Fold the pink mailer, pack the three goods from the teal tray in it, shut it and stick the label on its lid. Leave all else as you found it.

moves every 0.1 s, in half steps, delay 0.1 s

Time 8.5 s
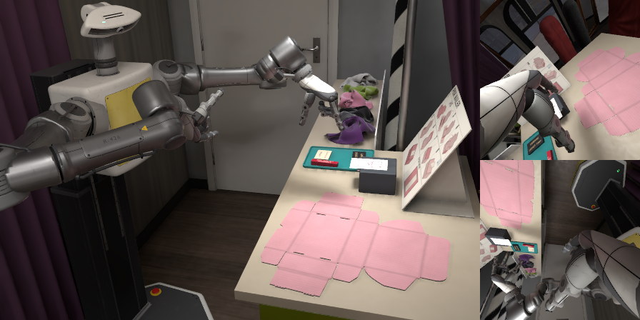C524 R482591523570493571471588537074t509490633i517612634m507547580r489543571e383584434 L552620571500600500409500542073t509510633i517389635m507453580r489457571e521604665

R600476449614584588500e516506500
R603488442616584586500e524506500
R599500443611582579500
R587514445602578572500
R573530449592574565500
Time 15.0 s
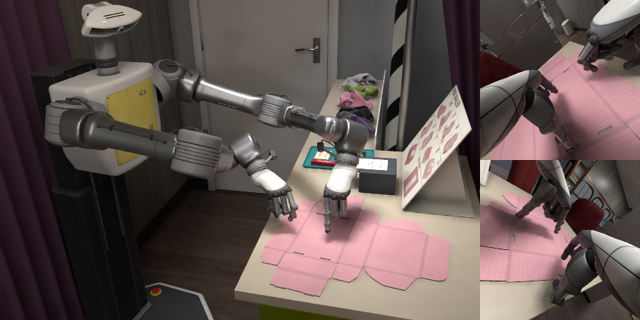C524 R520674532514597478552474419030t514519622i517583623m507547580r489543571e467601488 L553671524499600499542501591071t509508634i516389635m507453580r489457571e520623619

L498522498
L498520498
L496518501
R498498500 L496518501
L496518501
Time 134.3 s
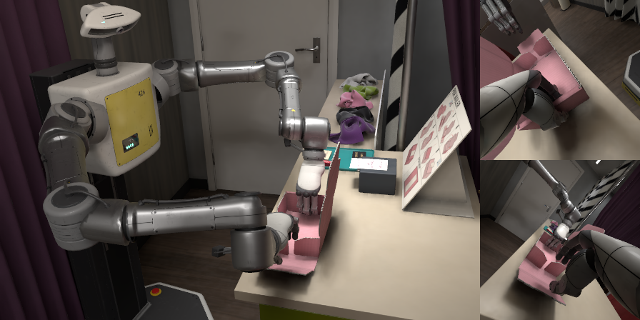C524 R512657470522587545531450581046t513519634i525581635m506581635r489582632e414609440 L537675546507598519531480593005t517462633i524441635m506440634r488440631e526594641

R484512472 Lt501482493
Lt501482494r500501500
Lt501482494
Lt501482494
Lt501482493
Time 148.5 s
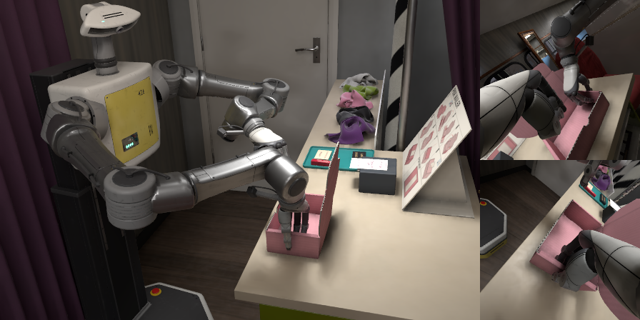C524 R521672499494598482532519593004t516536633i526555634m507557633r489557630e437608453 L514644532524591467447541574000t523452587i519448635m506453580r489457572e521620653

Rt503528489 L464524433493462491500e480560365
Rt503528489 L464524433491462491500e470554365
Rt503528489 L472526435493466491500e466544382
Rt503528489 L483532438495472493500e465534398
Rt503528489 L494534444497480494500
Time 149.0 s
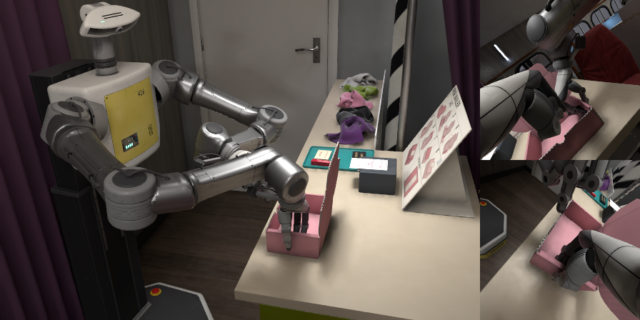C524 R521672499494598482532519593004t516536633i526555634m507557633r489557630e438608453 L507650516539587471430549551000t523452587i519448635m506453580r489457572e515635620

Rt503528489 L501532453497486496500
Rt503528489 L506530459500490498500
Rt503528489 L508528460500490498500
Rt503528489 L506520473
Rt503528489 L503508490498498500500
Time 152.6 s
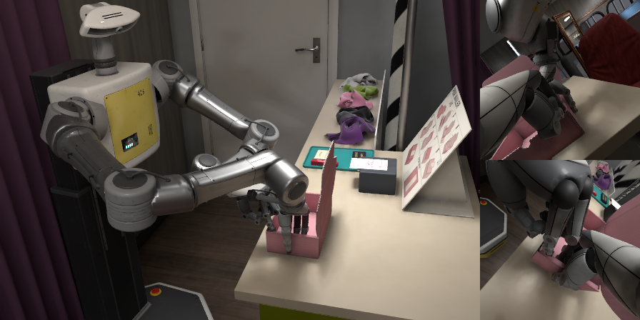C524 R520674498494598482532519593006t516536634i525557635m507559634r489558631e438609453 L509662503546585473426553541000t523452587i518446635m506453580r489457572e507643605

Rt501512497
Rt501509497i499495498m500499499 L506526499i501508497
R498502500t500503499i500498500r500499500 L506516499i501509497
R498498500500500500500t500499500i500501500m500501500r500501500 L506502499i502510496
R498496500 L505486503e508486499
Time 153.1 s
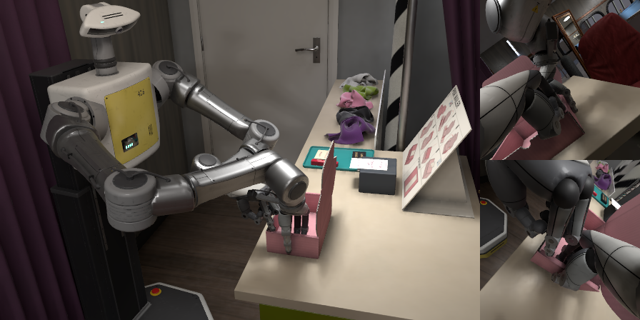C524 R520674498494598482532519593007t516535634i525558635m506559634r489558631e438609453 L509662503545585473425553541000t523452587i518446635m506453580r489457572e507642605

Rt500499500m500501500r500501500 L502468512504502501500i501509497
Ri500501500m500501500r500502500 L499450535503506504500i501506497
R497492505t500497500i500503500m500503500r500504500 L500442557503508506500i500498501
R499468506t499493500i500510500m500509501r500509500 L510442571505506507500i499496502e533472562
R501442504t499493500i500512500m500511501r500509500 L522448578508506511500e534468570
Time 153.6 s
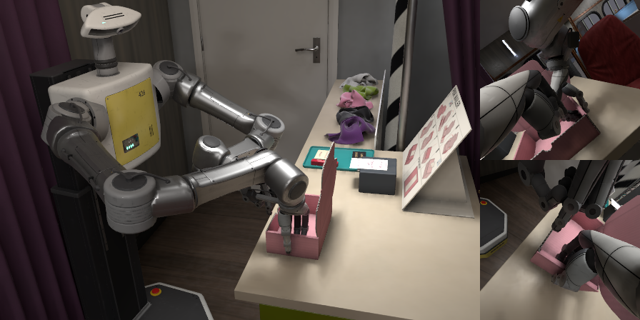C524 R520673498494598482532519593013t516532634i525561635m506562634r489562631e437609453 L510652511541587474426549546000t523452587i520454632m506453580r489457572e511638610

R498428502r500509500 L541462585510502515500i499498501e533470584
R493426495502504500500t500499500 L558478591511498521500i500497501e526474597
R480430462505518495500t500501500 L568486593513496522500e521470602
R463436427511532492500t500502500 L570488595513496522500e515470601
R449446400515542490500 L568488593515494522500e512464597
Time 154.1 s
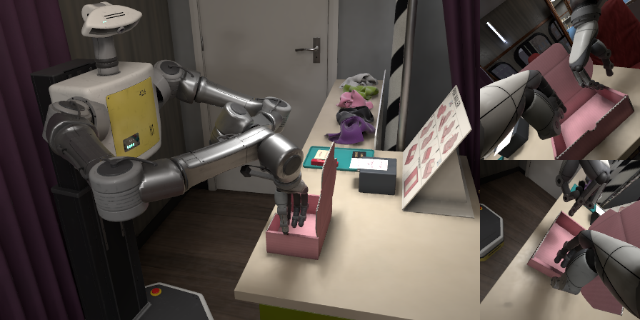C524 R518655493495599485540516590029t515527634i525572635m506572635r489573631e433600449 L523645534526595482419532550000t523452587i519450634m506453580r489457572e519631632

R443452389517548489500 L568488591515494522500e507460592
R443456385517550489500m501501500 L570488591513496522500e501460589
R443458387516550487500 L567490587513496520500e497460579
R443458387514550488500 L543492558508496513500
R446460395515546490500
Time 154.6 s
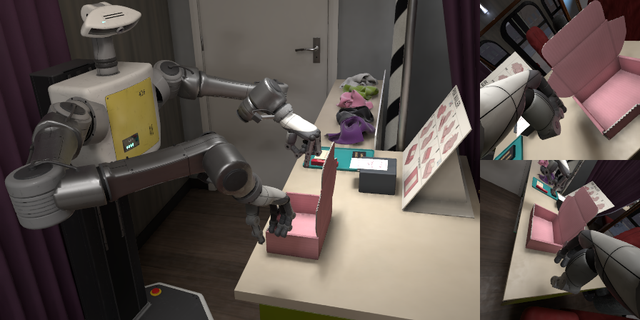C524 R504643465503600500576498565028t515529634i525572635m507573635r489573631e402593436 L540643557508600495413509549000t523452587i519450634m506453580r489457572e520621657

R464474433509528495500 L500500502
R486490474504510497500
hold
L501500504
hold
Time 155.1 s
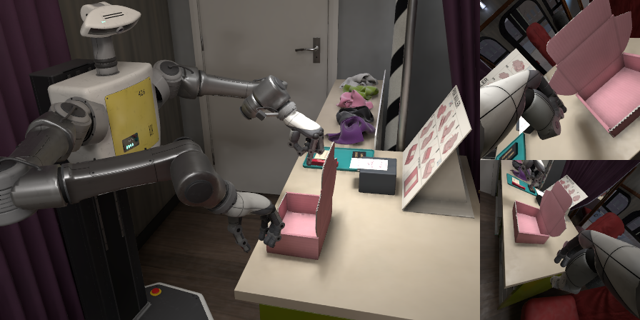C524 R499638453508600505585491551028t515529634i525572635m507573635r489573631e387590434 L541643558507600495413508548000t523452587i519450634m506453580r489457572e520619659

hold
R496498503 L496498503
R496498503 L496496503
L496498503
L496498503
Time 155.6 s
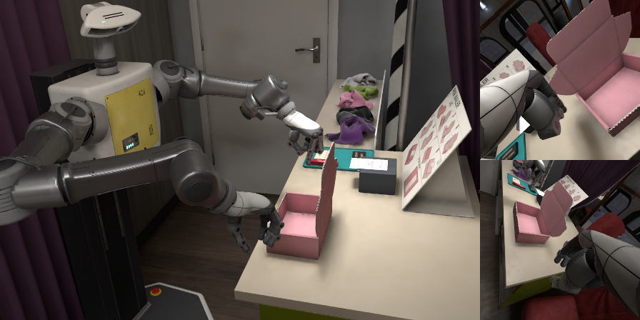C524 R498638453508600505585491551028t515529634i525572635m507573635r489573631e387590434 L540642558507600495413509548000t523452587i519450634m506453580r489457572e520619659

hold
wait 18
Li499497501
Lt499499509i499486504m500500507
Lt495511535i499468505m499493527
Lt490538546i502456503m499467548
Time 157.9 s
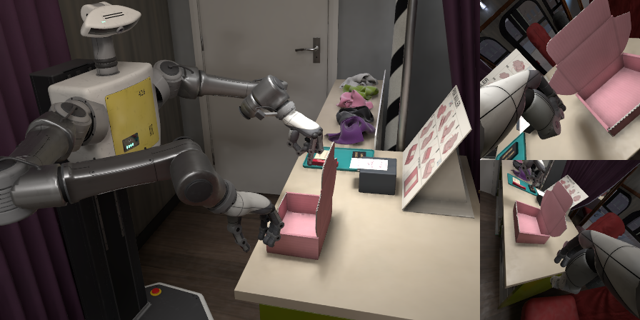C524 R498638453508600505585491551028t515529634i525572635m507573635r489573631e387590434 L540642558507600495413509548000t522451593i518441637m506454585r489457572e520619659

Lt488555533i506455498m501442544
Lt492545510i504474497m501445523
Lt497522498i505483496
Lt499508498m500487500
hold
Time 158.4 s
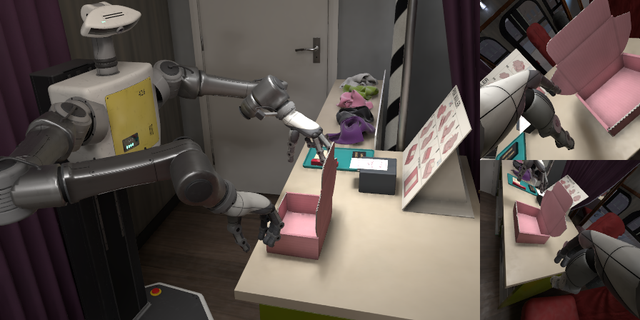C524 R498638453508600505585491551028t515529634i525572635m507573635r489573631e387590434 L540642558507600495413509548100t509508633i524392636m506391635r489457572e520619659

L504500516t501495501i501499500m500504500
L523508559500496502500t501490501i500504500m500509500
L543516599500492502500t502489501i500507500m500511500
L556516617500490502500t502490500i500509500m500511500
L565514614503492504500t502491500i500509500m500511500e464476596
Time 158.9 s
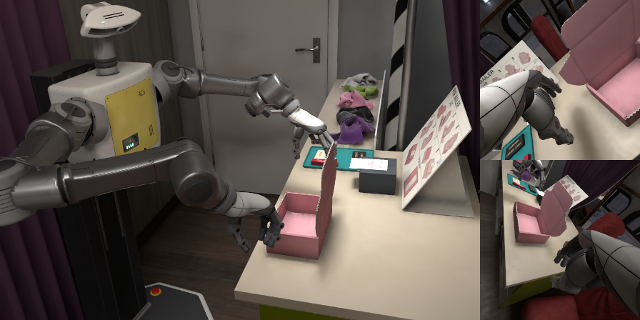C524 R498638453508600505585491551028t515529634i525572635m507573635r489573631e387590434 L546645571506600496411508545085t510499634i526396636m506398636r489457572e517619669

L574508606503492504500t502491500i500510500m500510500e467466580
L579504600503490504500t501497500i500510500m500505500
L583502597500490502500t500497500i500503500m500503500
L583502597500490502500t500498500i500503500
L583502597502490502500t500497500i500500499m500503500r500500499
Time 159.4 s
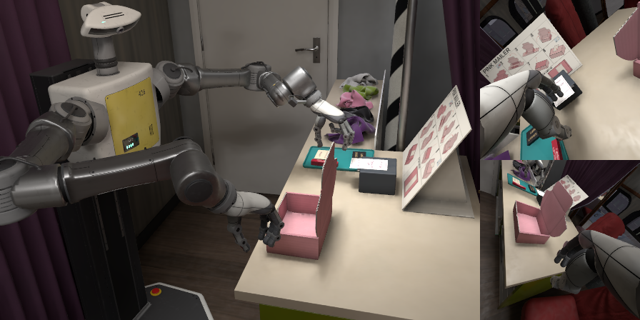C524 R498638453508600505585491551028t515529634i525572635m507573635r489573631e387590434 L567647598503600498408504538064t512490634i526408636m506410636r489457572e508612690

L583506597502490502500t500501500i500499500m500501500
L579518596502492502500t500499500i500501500
L577530596502492502500
L570544595500490502500t500499500r500500501e491504509
L559548582500490500500
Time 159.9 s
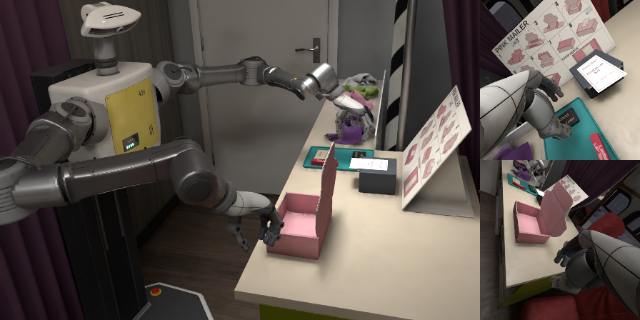C524 R498638453508600505585491551028t515529634i525572635m507573635r489573631e387590434 L588652623500600499405500531061t512488634i525410636m506411636r489457571e503608697

L531530548
L508510513
hold
L495498497502500500500
hold
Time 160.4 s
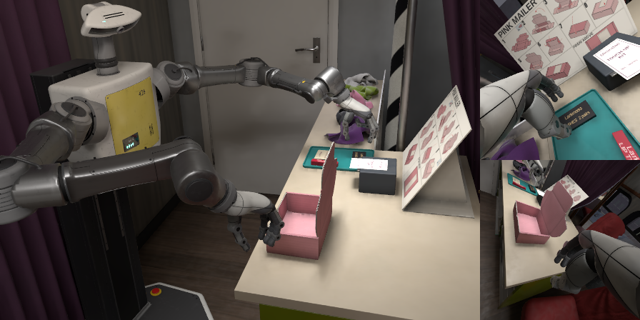C524 R498638453508600505585491551028t515529634i525572635m507573635r489573631e387590434 L594657631500600499404500528061t512488634i525410636m506411636r489457572e502609698

hold
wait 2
L498498498
hold
hold
L500532502500498500500
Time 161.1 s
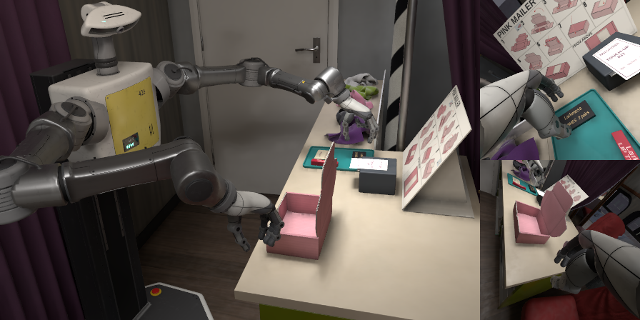C524 R499638453508600505585491551028t515529634i525572635m507573635r489573631e387590434 L594657631500600500404500528061t512488634i525410636m506411636r489457572e502609698

L500562502
L498572502500498500500
L498556500
L496544501500498498500
L496534501
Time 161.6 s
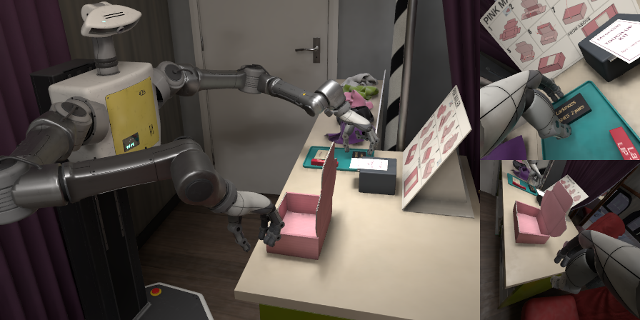C524 R499638453508600505585491551028t515529634i525572635m507573635r489573631e387590434 L595670631499600500404499526061t512488634i525410636m506411636r489457572e502616696

L498520500
hold
L498500500
Lm501499500
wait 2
L500498500t500497500i500503500m500504500
L502498500t501494500i500507500m500507500
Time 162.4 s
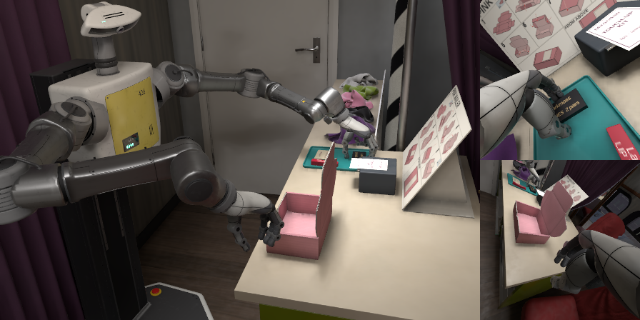C524 R498638453508600505585491551028t515529634i525572635m507573635r489573631e387590434 L594675631500600500403500526061t512488634i525410636m507411635r489457572e501619696

L502500500t501491500i500510500m500510500
L502500500t502490500i500511500m500511500
Lt501491500i500505500m500505500
Lt500499500i500501500m500501500
L498500500t500494499i500502499m500502499r500500498
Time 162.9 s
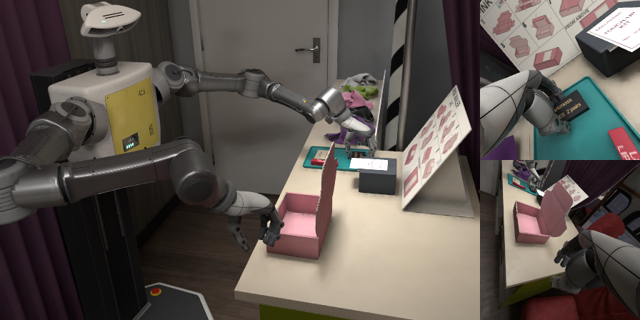C524 R498638453508600505585491551028t515529634i525572635m507573635r489573631e387590434 L595675631500600500403500526045t513481635i526420636m507420636r489457572e502619695

Lt501488498i499506499m499505498r500500497
L498496500t501485497i499507499m499507498r500500497
L498474500t501485497r500500497
L498448500t501485497i499509498m500509498r500500497
L498418500t501485497r500500497
L496402499t501485498r500499497e510448503
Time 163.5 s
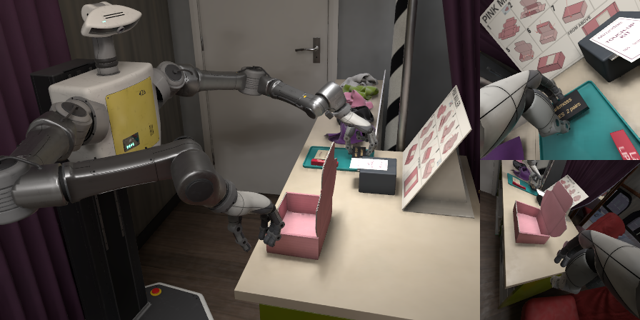C524 R499638454507600505585491551028t515529634i525572635m507573635r489573631e387590434 L595669631500600500403500526042t514480634i525421635m507421635r489457567e502617696

L490392489500506500500t501484497m500508498r500499497
L476400477500514500500t501484497i500507499r500499497
L449432445500528502500t501484497m500507498r500499497
L423468414500542502500t501484497
L410490398500552502500t501485498r500499498
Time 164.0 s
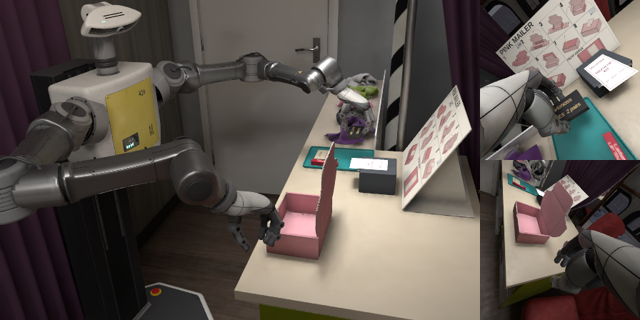C524 R498638454508600505585491551028t515529634i525572635m507573635r489573631e387590434 L588647623500600500408500539042t514480634i526421635m507422635r489455562e503604698

L406496395498554500500t501485498r500498499
L405498393498554502500t501484497
L403500393498554502500t501484497
L406500395498554502500t501484497e527510462
L408500394498554502500t501485497
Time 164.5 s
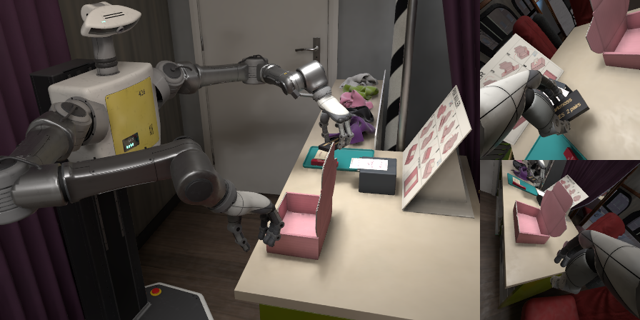C524 R499638453508600505585491551028t515529634i525572635m507573635r489573631e387590434 L564646596500600500437500577042t514480634i526421635m507422635r489453560e506606694

L415502391498554502500t501485497
L427506389498552502500t501484498
L441510389498548500500t501484498
L452510390498546500500t501484498
L458512391500546500500t501484497
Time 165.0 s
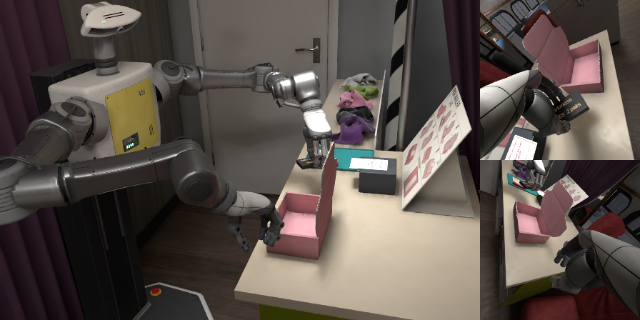C524 R499638453507600505585491551028t515529634i525572635m507573635r489573631e387590434 L546648567500600500477500597042t513480634i526421635m507422635r489453560e515611678

L460512391500544500500t501484497
L460512391498544500500t501484497
L462512390498544500500t501485497
L462512392498544500500t501485497i499508499
L463510400498540500500t501485497
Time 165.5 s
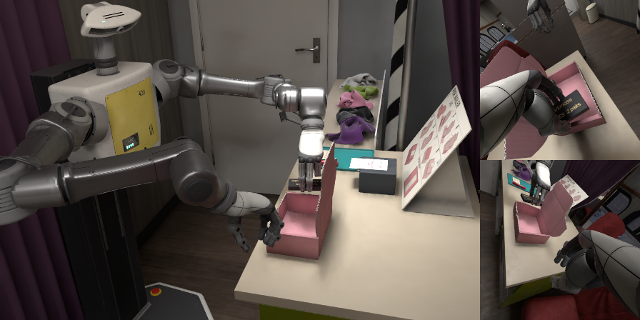C524 R498638453508600505585491551028t515529634i525572635m507573635r489573631e387590434 L536652538500600501518500598042t514480634i526421635m507421635r489453560e522615650

L475504439498526500500t501484497
L489500479t501484498
Lt501484498
Lt501484498
L501498504t501484497
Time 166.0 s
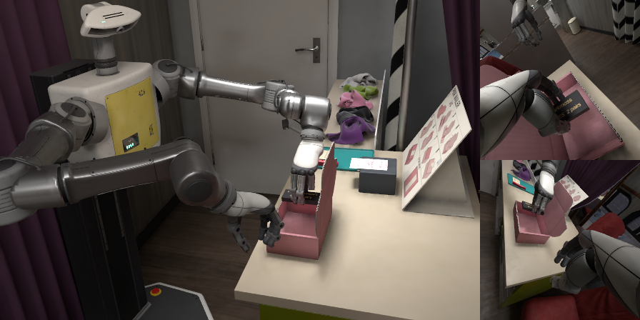C524 R498638453508600505585491551028t515529634i525572635m507573635r489573631e387590434 L532653527499600500533500594042t513480634i526421636m507422635r489453560e523616634

Lt501484497
L500498502t501484497
L503498506t501485497
Lt501485497
Lt501484497
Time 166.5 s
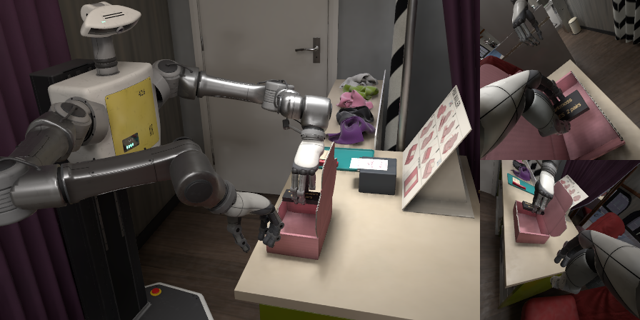C524 R498638453508600505585491551028t515529634i525572635m507573635r489573631e386590434 L532653527499600500533500594042t513480634i526421636m507422635r489453560e523616634

Lt501484497
Lt501484497
L498514502t501484497
L498538500t501485497
L498558500500498500500t501485497
L498564502t501484498
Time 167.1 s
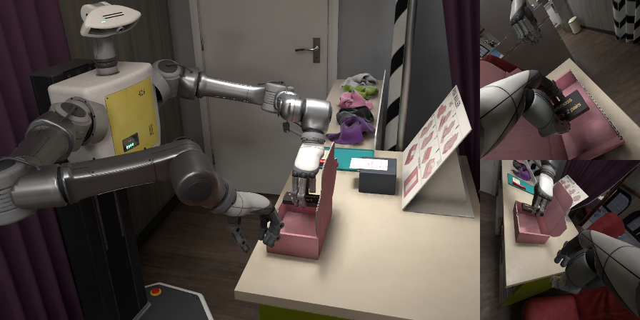C524 R498638453508600505585491551028t515529634i525572635m507573635r489573631e386590434 L532657527499600500533500594042t514480634i526421636m507422635r489453560e523618634

L496566503t501484498
L498562502t501484497e492528497
L498552502t501484497
L499536504t501484497
L498520502t501485497
